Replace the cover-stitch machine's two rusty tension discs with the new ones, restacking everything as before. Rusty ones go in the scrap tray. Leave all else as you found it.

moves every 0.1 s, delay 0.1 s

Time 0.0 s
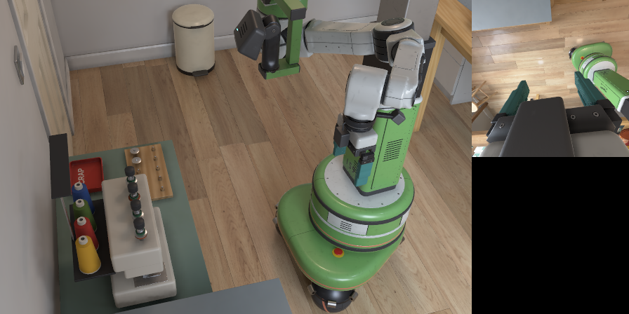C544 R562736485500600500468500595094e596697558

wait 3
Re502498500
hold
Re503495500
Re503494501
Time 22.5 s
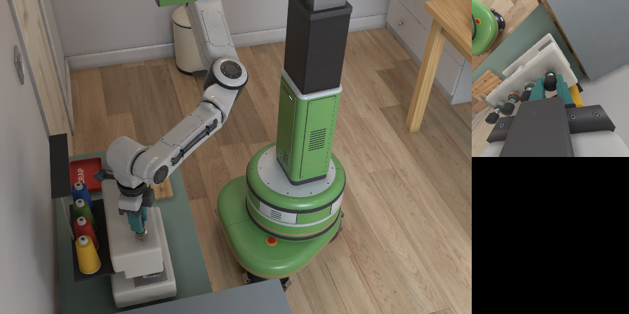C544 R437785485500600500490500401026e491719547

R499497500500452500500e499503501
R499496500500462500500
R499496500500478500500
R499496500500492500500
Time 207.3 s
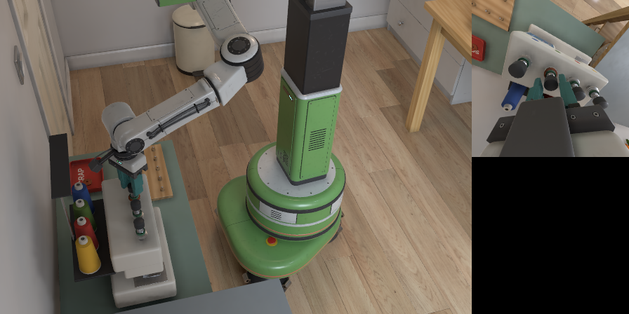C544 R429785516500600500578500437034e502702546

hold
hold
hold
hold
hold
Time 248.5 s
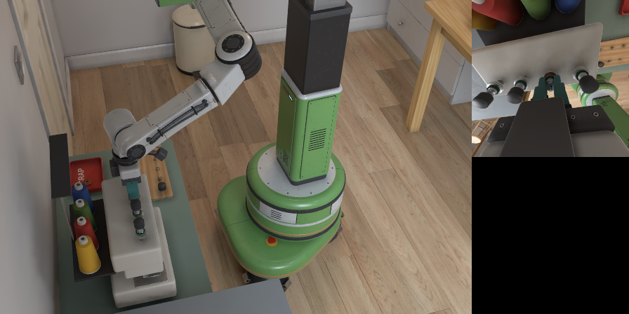C544 R429790516500600500476500597017e500699544

R501494500
R501486500
R500475501
R499468503
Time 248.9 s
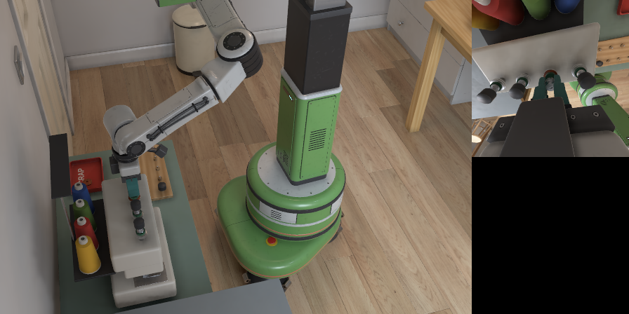C544 R429786516500600500476500597017e500698544

R499470510e504479500
R497479519
R495489532
R494498543
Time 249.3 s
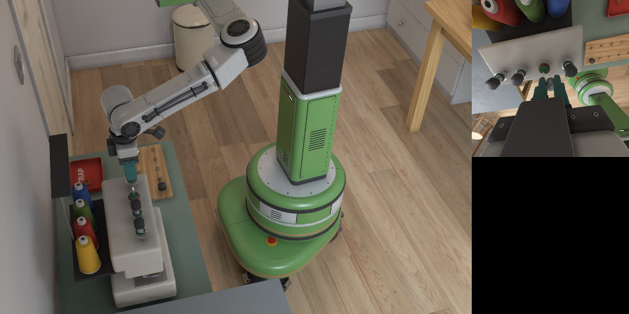C544 R428775522500600500476500597017e503690545

R493506551e500499500
R492512553
R492518552
R493523549
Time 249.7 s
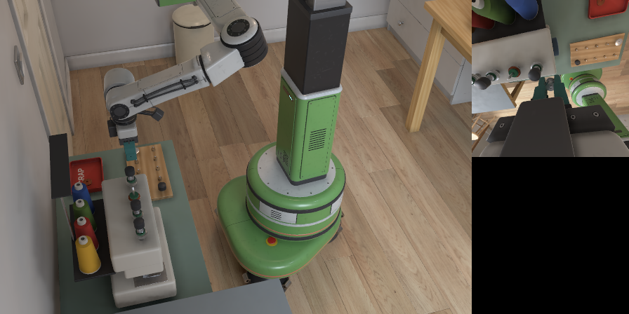C544 R426779543500600500476501597017e503690545

R494529546
R494534542e484526497
R494539538
R495542535
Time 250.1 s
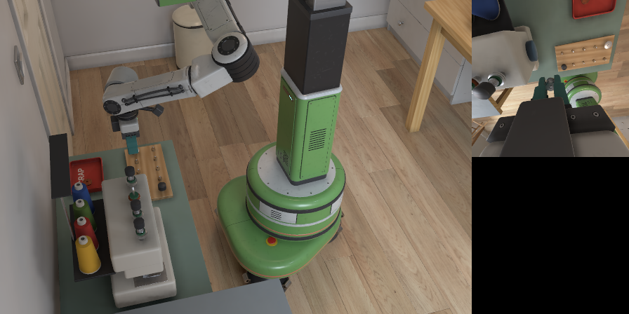C544 R423792562500600500476500597017e498700544

R496544533
R496545531
R495545530
R496546529
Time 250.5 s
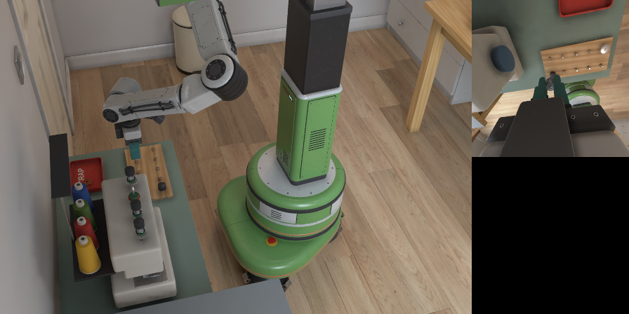C544 R421811576500600500476500597017e491716545

R497548524
R497550518
R498547511
R499541506
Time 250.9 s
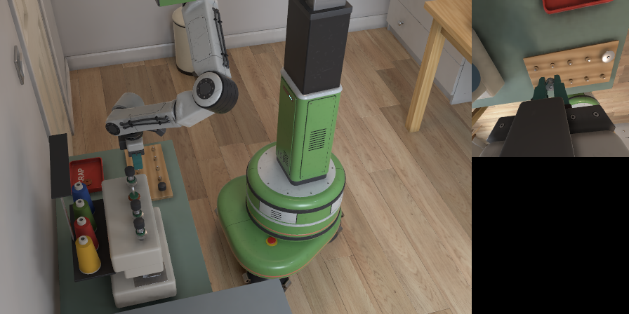C544 R420832585501600500476500597017e485732551

R500529502
R500517501
R501507500
hold
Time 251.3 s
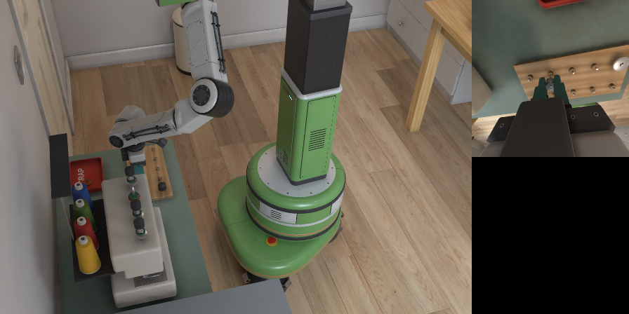C544 R420843586500600500476500597017e482739555

hold
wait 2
R499504500
R498509501
R499510501
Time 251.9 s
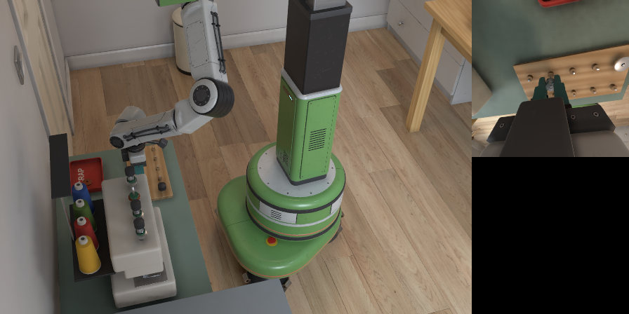C544 R420844586500600500476500597017e482740556

R500508500
R500507500
R500506500
hold
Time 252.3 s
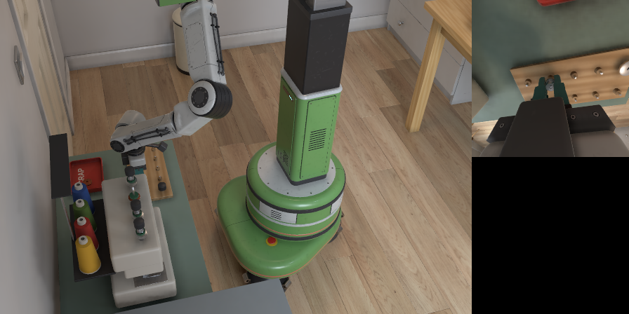C544 R420848586500600500476500597017e481742557

hold
hold
R500500500500500500510
R500500500500500500509
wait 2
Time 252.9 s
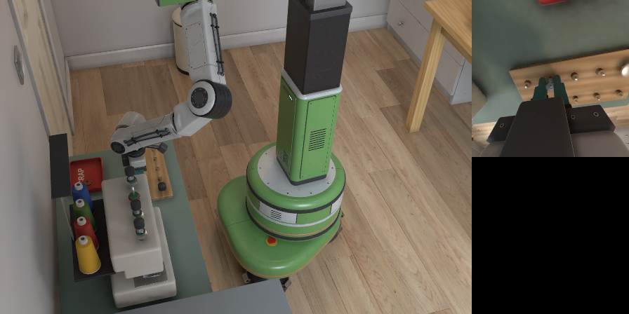C544 R420849586500600500476500597017e481742557

hold
hold
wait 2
R500494500500500500508
R500486500
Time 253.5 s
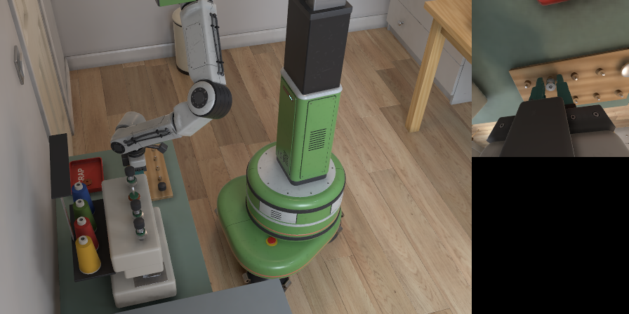C544 R420849586500600500476500597026e481742557

R500473500e504485489
R500462499
R501453495
R501447492
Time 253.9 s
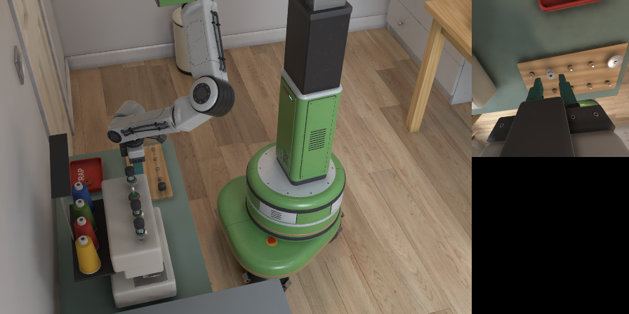C544 R420836586500600500476500597034e483737553

R502445489
R502446485
R503447481
R503448478
